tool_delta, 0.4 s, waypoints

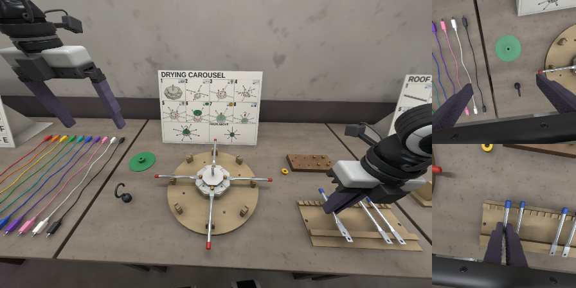R 304 383 162, 0 100 0, 100 0 -4, 7. L -321 218 316, 0 100 0, 100 0 -4, 128. Base. Camera 1226, 0 68 73, 100 0 0

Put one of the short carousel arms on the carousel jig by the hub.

R527461477500500490493 L500500500
